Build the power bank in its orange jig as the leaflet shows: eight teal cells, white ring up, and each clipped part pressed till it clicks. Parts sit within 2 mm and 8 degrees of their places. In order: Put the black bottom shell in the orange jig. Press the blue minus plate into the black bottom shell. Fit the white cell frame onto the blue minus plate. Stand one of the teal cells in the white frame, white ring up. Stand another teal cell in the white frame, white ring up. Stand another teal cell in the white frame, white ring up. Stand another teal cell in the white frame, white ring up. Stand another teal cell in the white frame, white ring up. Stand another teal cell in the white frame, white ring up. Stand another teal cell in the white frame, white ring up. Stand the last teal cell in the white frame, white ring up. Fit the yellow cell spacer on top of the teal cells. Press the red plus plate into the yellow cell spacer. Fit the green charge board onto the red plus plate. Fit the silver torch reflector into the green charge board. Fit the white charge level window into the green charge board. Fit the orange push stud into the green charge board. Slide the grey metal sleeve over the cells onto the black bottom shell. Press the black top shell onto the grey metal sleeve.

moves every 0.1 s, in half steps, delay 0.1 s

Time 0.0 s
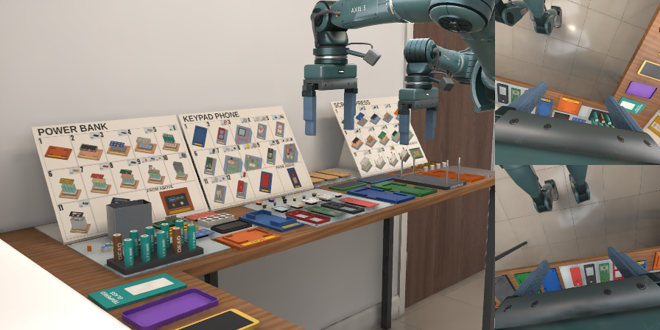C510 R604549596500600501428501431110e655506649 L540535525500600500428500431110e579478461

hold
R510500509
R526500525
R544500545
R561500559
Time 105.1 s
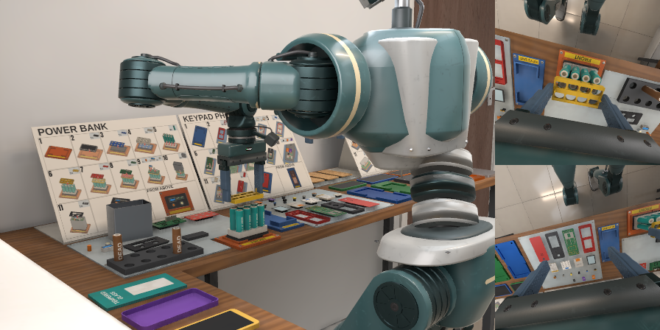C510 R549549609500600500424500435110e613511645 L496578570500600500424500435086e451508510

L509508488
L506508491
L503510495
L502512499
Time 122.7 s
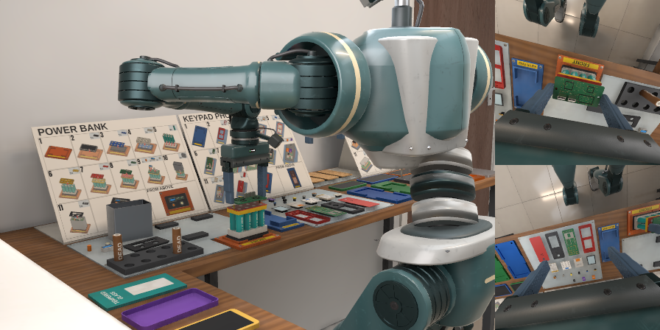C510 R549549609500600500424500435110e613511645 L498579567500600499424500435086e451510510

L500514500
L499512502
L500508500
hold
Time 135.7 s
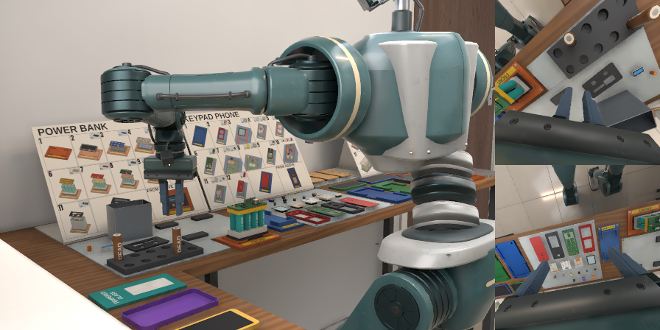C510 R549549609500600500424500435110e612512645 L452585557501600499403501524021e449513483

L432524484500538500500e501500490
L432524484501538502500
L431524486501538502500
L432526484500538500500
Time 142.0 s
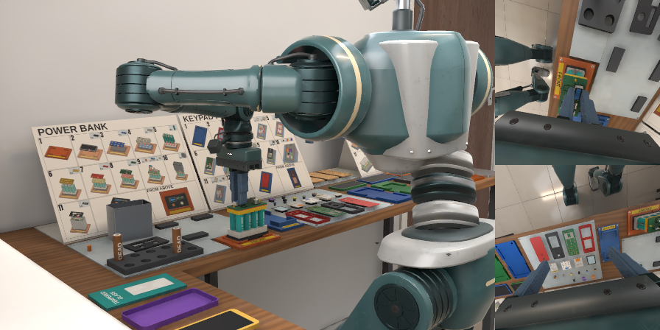C510 R549549609500600500424500435110e612512645 L493580566500600500435500576013e450510506

L500504500
L500496500
L500490500
hold
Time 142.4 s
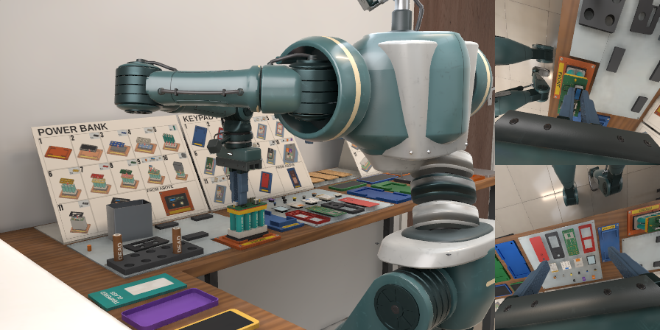C510 R549549609500600500424500435110e612512645 L494580566500600500435500576013e450510506

hold
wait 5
L500502500
L501506498
L501506498
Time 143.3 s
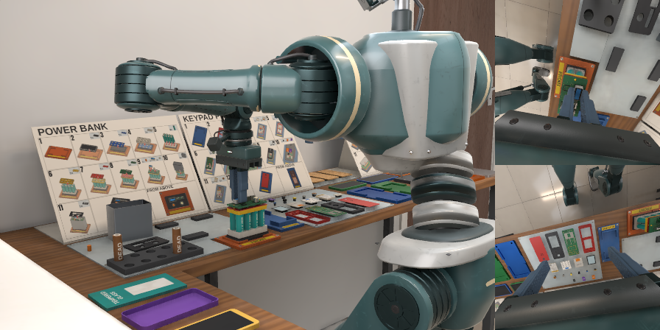C510 R549549609500600500424500435110e612512645 L493579566500600500435500576013e450510506

L500506500
hold
hold
L500500500500500500510
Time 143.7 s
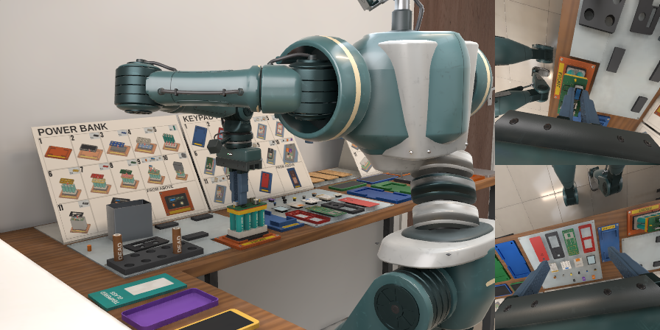C510 R549549609500600500424500435110e612512645 L494580566500600500435500576013e450511506

L500500500500500500507
hold
hold
hold
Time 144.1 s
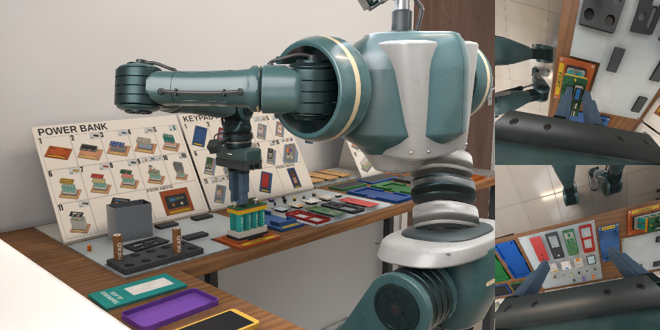C510 R549549609500600500424500435110e612512645 L494580566500600500435500576020e450511506

hold
L490480497500498500500
L477464494500494500500
L451474489500488500500
L425496487500480500500e494492445
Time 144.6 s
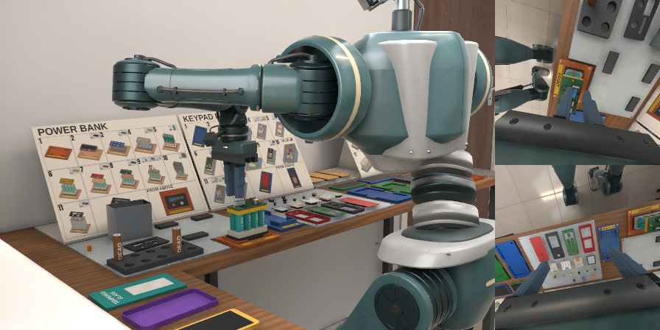C510 R549549609500600500424500435110e612512645 L488575565500600500432500573020e449509501

L408512482500474500500
L398522480500472500500
L396528479500472500500
L398530480499472502500
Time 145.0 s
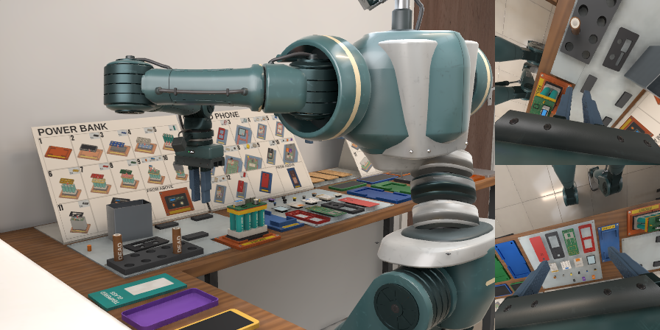C510 R549549609500600500424500435110e612512645 L466579561501600500418501557020e449510488

L398530480499472502500
L398530480500472500500
L398528480500474500500e499502487
L397528482499474502500
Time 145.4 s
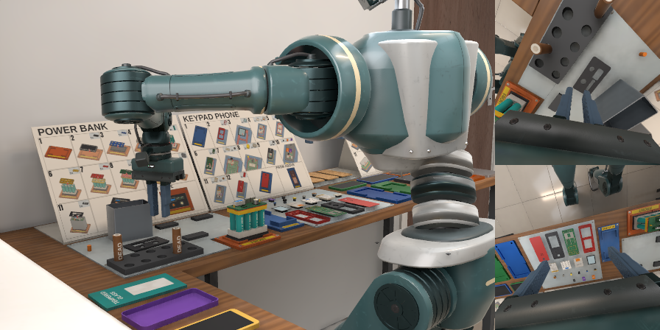C510 R549549609500600500424500435110e612512645 L443586556501600500408501539020e449512483

L397528482499472502500
L400530480500472500500
L404528481500474500500
L411526483499476502500
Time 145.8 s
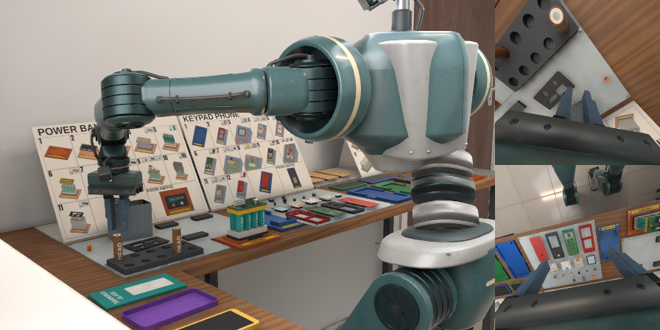C510 R549549609500600500424500435110e612512645 L420593552501600500402501519020e449516486

L435520489499482502500
L456512493501488502500
L480506497
hold
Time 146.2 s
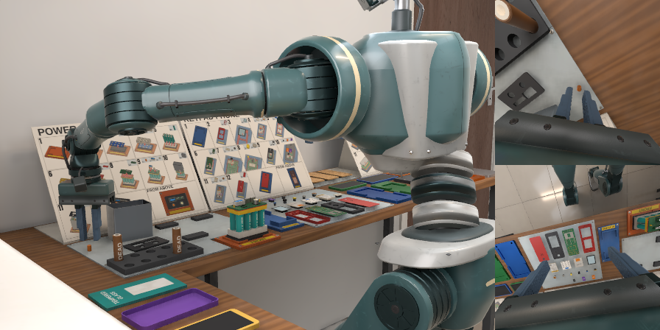C510 R549549609500600500424500435110e612512645 L410596549500600500400500509020e449518489

L499500502
hold
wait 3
L500508500
L498518499
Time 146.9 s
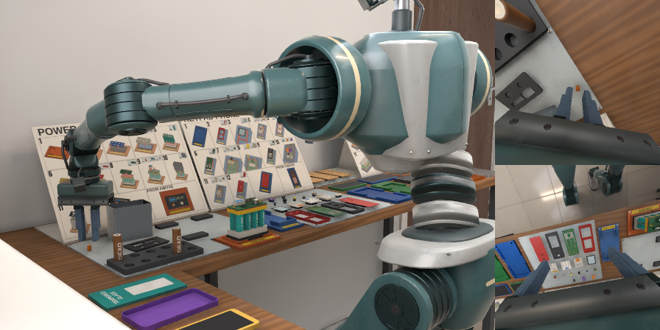C510 R549549609500600500424500435110e612512645 L410597550500600500400500509020e449518489

L498522501
L500520500
hold
L500502500
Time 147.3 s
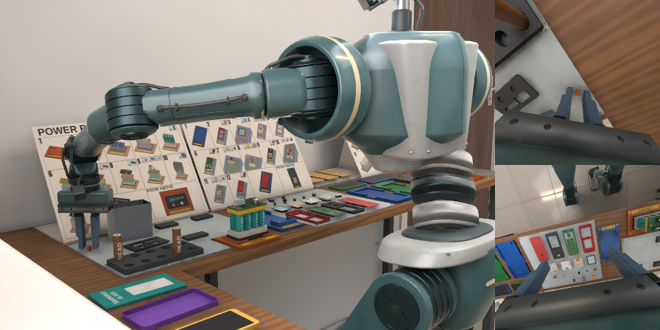C510 R549549609500600500424500435110e612512645 L410600550500600500400500509020e449520490

L499500502500500500480
hold
hold
hold
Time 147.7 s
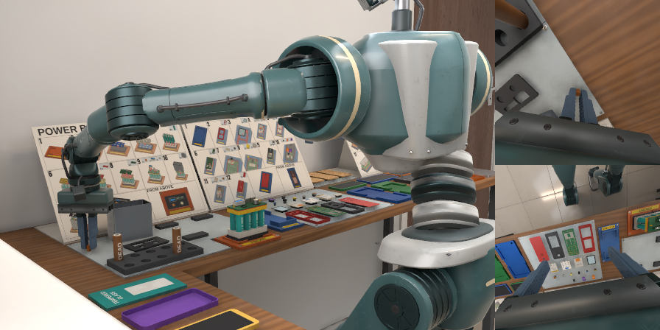C510 R549549609500600500424500435110e612512645 L410600550500600500400500509008e449520491

hold
hold
L510482501500496500500
L526462503500492500500e499472479
L554460508500486500500
